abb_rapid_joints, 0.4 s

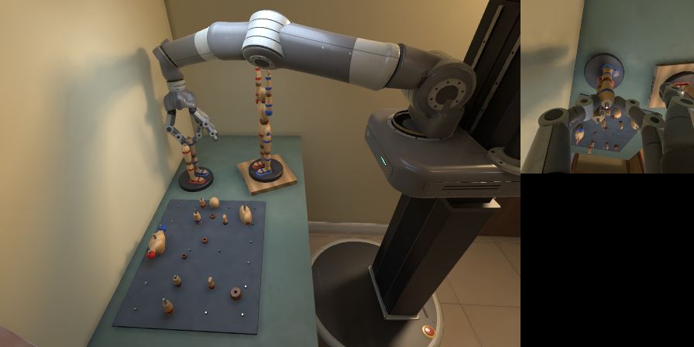R joints 5 73 -49 48 23 100 95, 733 -238 188, -6 17 -98, -97 -22 2, 20, tips 0 -24 175, 30 97 176, 0 20 178, -30 95 176. Torso joints 822. Base. Camera 432 596 692, 4 -77 -63, -100 -2 -4
MoveAbsJ [4.7,73.3,-48.6,47.8,23.2,99.6,95.4], vmax, fine, tool0;
g_MoveTo 20.0;
Set_thumb [0.0,-23.7,175.2];
Set_index [30.3,97.0,175.8];
Set_middle [0.0,19.6,177.9];
Set_ring [-30.3,94.8,176.3];
Set_torso [821.8];
Set_base [0.0,0.0,0.0];

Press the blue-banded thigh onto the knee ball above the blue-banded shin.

MoveAbsJ [4.9,73.9,-48.4,47.5,23.6,99.1,95.7], vmax, fine, tool0;
g_MoveTo 5.5;
Set_thumb [0.0,-2.3,166.3];
Set_index [30.3,97.4,175.7];
Set_middle [0.0,-14.1,161.2];
